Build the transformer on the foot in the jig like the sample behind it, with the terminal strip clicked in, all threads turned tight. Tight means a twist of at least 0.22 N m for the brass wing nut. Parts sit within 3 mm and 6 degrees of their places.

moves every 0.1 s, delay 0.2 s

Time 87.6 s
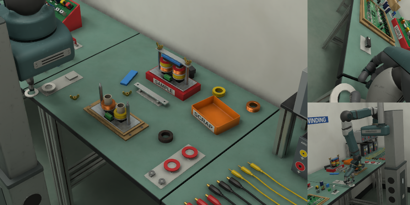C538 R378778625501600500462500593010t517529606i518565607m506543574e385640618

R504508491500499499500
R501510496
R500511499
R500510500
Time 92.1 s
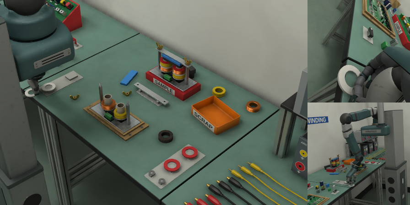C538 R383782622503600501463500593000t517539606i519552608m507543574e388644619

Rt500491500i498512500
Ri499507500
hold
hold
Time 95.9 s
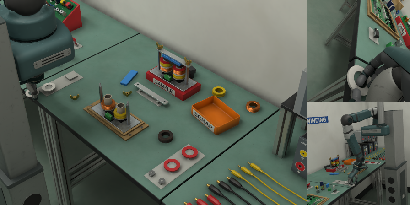C538 R381784619502600501461500592002t517533606i519555608m507544566e385646618

R501494500
R500494499t500501499i501496498
R500496500i500497499m500500502
R500498500t500501500i500499501
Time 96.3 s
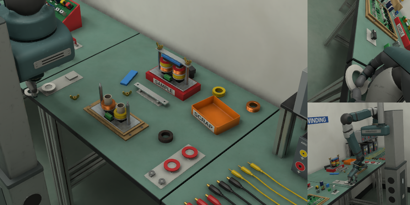C538 R381781619502600501461500592000t518534606i519551606m507544565e386644618

Rm500500503
Rt500504501i500500501m499499508
Rt500498501i499511501m499500504
Rt500493502i498515501
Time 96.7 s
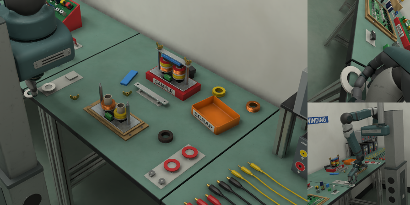C538 R381781619502600501461500592000t518535606i519550607m507544568e386643618

Ri498513500m500500502
Rt500494501m500500502
Rt500498499m500500503
hold
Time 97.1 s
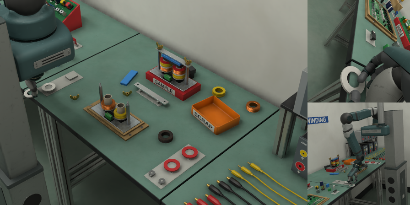C538 R381781619502600501461500592010t518529608i517565608m506543572e386643618

hold
R499502499497501500500
R498503499493502500500
R498505500493502499500
R500506499
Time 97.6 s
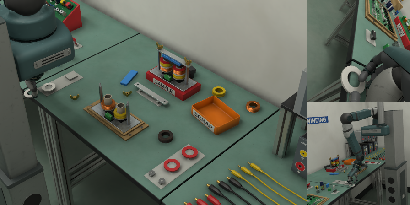C538 R381781619503600498462503592011t518528607i517566608m506544574e385642618

R502506499498501500500
R504504500499502500500
R507502499500502500500
R509502497500502500500
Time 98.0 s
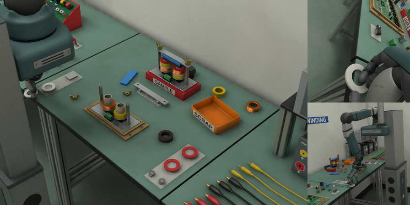C538 R381783619503600492464509593011t518528607i518565607m506544574e386643618

R511502493499503500500
R512502489499503500500
R514502485499503500500
R515502483499503500500
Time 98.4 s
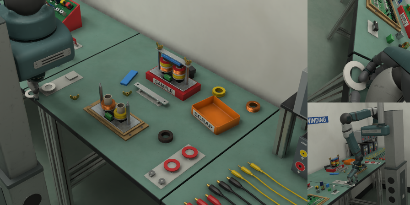C538 R385783617503600492467508594012t518528607i517566608m506544574e388644619

R516502482499503500500
R516502482499503500500
R516502483499504500500i500498500
R517502483499504500500
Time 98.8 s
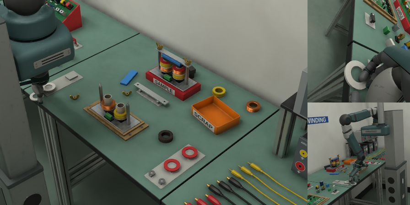C538 R391783610502600492472508596012t518528607i517567608m506544574e392647620

R518502485499505500500i500497500
R519502488499506500500
R519502495499507500500
R519502500499507500500
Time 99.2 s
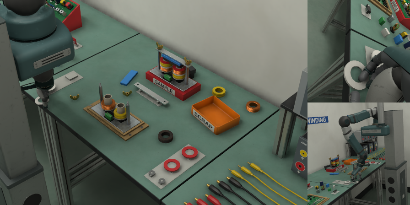C538 R397783605502600492478508597012t518528607i517566608m506544574e398650621

R517502505499507500500
R515502509499506500500
R513502511499505499500
R512502511500504500500i500502502
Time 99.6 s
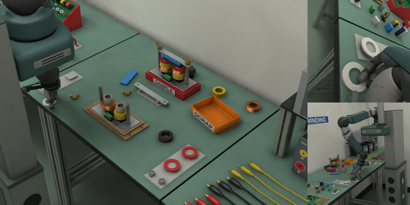C538 R404783606501600492488508599010t518528607i518563607m506544574e406650623

R508502508500503500500i499503502
Ri499504503
Ri499505503
Ri499505503
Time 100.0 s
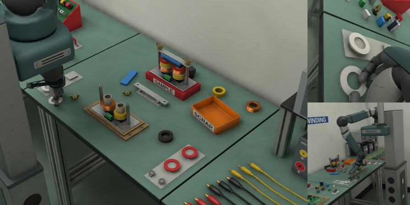C538 R407783610500600492493508599009t517528607i518562606m506544574e410649623

Ri499506503
R501501500
R501499500
R500497500500500500500i498506503
R498497494504499500500i499504501
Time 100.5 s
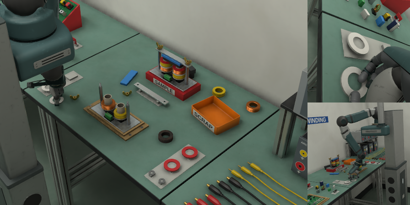C538 R407783610501600492493508599011t517528607i518565608m506544574e410648623

R497498489508498500500i500500499
R498500491506499500500i501497498
R499502496
R499504500501500500500
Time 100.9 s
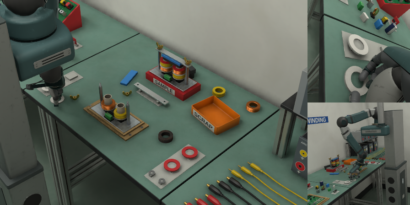C538 R406782607500600499491501600013t518528607i517569609m506544574e409652623

R500506500
R500506499i500499500
R500505500
Ri500499500
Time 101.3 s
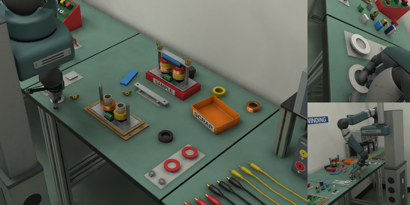C538 R406784607500600500491500600012t518528607i518566608m506544574e409655622

hold
R500503499
hold
Rt500505500i500496501
hold
Ri500496501
Ri500496501
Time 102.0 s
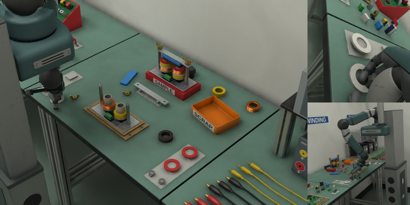C538 R406784607500600501491499600009t517530606i518565607m506544574e409655622

Ri500496501
Rt500501501i500496501
Rt500502501i500496501
Rt500503500i500496500
Ri500495500
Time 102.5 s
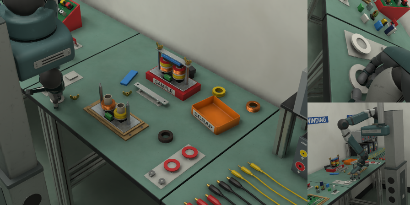C538 R406784607500600501491499600003t517534606i518560607m506544574e409655622

Rt500503500i500501500
Rt500501500
Rt500500499i500498499
Rt501500499i501496499m500500498
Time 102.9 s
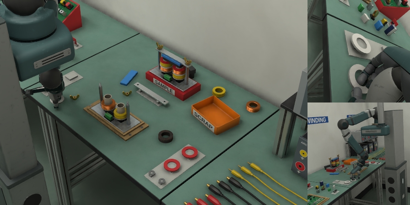C538 R406784607500600501491499600000t517536606i518559607m506544574e409655622

Rm500500497
Rm500500497
Rt500502499i500497500m500500497
Rt500503499m500500497
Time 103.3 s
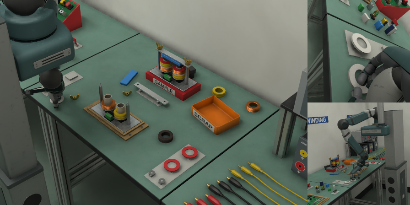C538 R406784607500600501491499600001t518535605i519558606m506544571e409655622

Ri500496500m500500497
Rt501504498i501496499m500500497
R501501498
R500500498t501506497i501494498m500500497
R500499499m500500497
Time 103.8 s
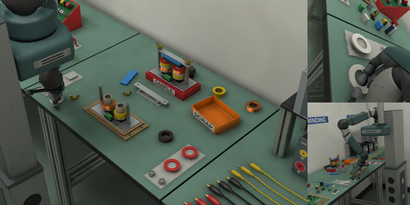C538 R406784607500600501491499600001t518535606i519558607m506544567e409655622

hold
R500498500t501507497i501494497m500501498
R500497500m500501498
R500497500
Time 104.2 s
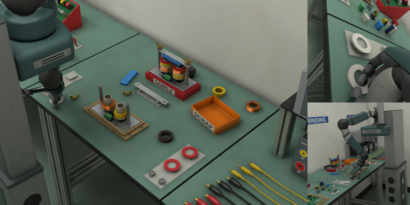C538 R406784607500600500491500600000t518535606i519557607m506544564e409654622

R500496500
R500494500
R500494500
R500494500
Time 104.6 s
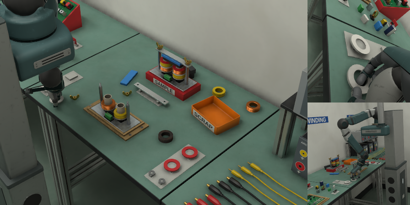C538 R406782607500600500491500600001t518535606i519557607m506545563e409653622

R500496500
hold
hold
R500491500
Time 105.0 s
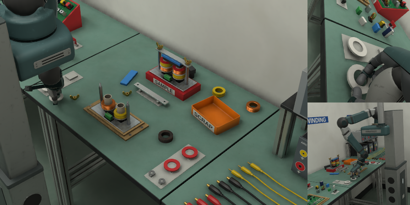C538 R406780607500600500491500600001t518535606i519557607m506545563e409651623

R500483501
R502484505
R503489512500502500500
R506495524500503500500
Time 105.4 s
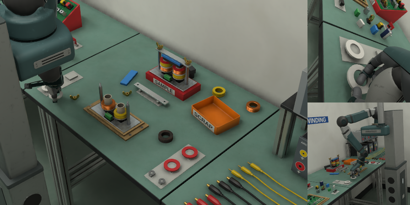C538 R406776607500600500491500600001t518535606i519557607m506545563e409646624

R509499536500504500500
R512503544500504500500
R513506548500504500500
R513508547500504500500
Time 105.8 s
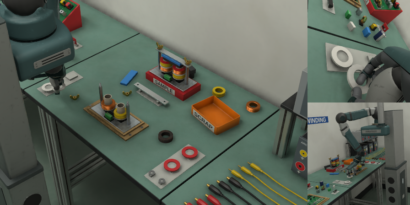C538 R409774619500600500496500600001t518535606i519557607m506545563e413639624

R512507544500503500500
R510506536500502500500
R507504526500502500500
R504502513
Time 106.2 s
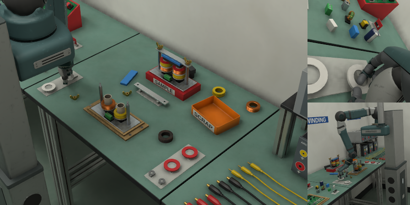C538 R414778641500600500501500600001t518535606i519557607m506545563e417638624

hold
hold
R500500500
hold
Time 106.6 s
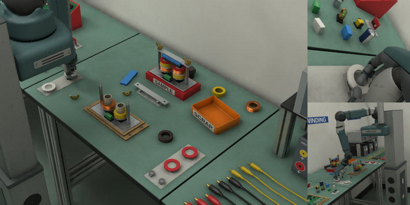C538 R415778644500600500502500600001t518535606i519557607m506545563e418638624

R500503500
R500506500
R500507500
R500506500
hold
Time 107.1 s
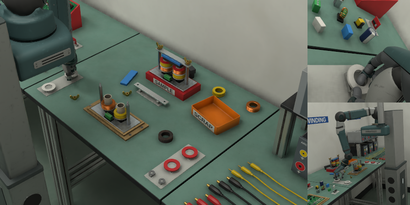C538 R415780644500600500502500600001t518535606i519557607m506545563e418640624

R500501500
hold
hold
Rt500505498i501495497
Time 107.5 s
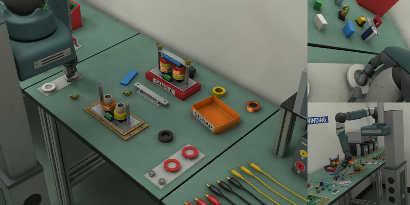C538 R415781644500600500502500600001t518535606i519557607m506545563e418641624

Rt500502499i500498499
Rt500499500i500501500
Rt500496501i500503500
Rt500494501i500506500
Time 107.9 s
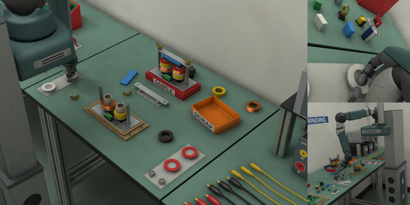C538 R415781644500600500502500600001t518535606i519557607m506545563e418641624

Rt500494500i499507500m500499505
Rm500499506
Rm500501507
R500498499m500500506
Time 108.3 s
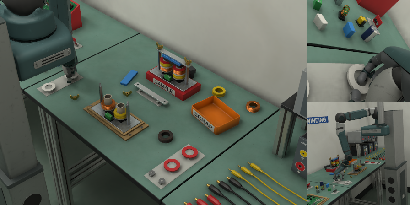C538 R415781644500600500502500600009t518530606i518564607m506544565e418641624

R500493499m500500505
R500487500m500499504
R500486500
R500487500
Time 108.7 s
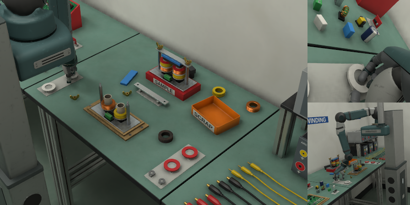C538 R415779644500600500502500600011t518529606i518565607m506544572e418638624

R500492500
hold
hold
hold
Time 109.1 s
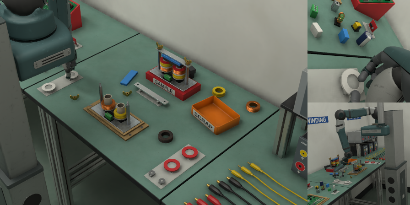C538 R415775644500600500502500600011t518529606i518565607m506544574e418634624

Rt500499501i499502502m500500501
Rt500493509i499510511m499501512
Rt501479517i499523517m498513534
Rt500469517i502533514m498543548
Rt499469509i505529506m499558539
Rt498477501i506518500m502546518
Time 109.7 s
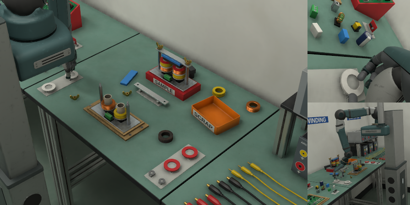C538 R415775644500600500502500600033t519517619i516582622m505547596e418634624

Rt497488498i505507499m503527502
Rm502512499
hold
Rm500503500
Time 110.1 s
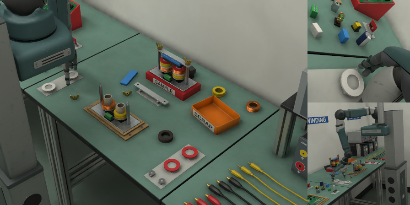C538 R415775644500600500502500600096t516489623i523606624m506603625e418634624

hold
R500499503501500500500t500518502i500488501m500488500
R500497508
R499494511501499500500t500516501i500487500m500488500
R499493510501499500500t500505500i501489500m500488500
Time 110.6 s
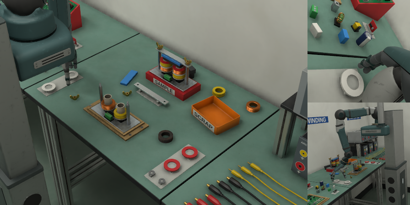C538 R415775645500600500502500600089t515496624i523599626m506601625e418634624

R499494507t500504500i501495500m500495500
Rt500503500i500494500m500495500
Ri499500500m500499500
Rt500506500i500498500m500497500
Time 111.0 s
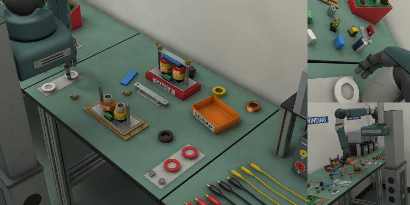C538 R414772649500600501502499600066t515507625i524587625m506589625e418632624

Rt500501500m500499500
R500501500501502501500m500497500
R501502500501505504500i500499500m500498500
R502502501501509506500
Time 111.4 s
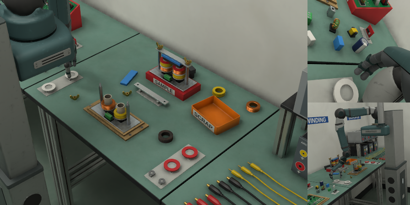C538 R414772649499600502503498600061t515510625i524586625m506587625e418632624

R503503501501512509500
R502504501501513509500
R502505501501510507500
R502508500501506504500
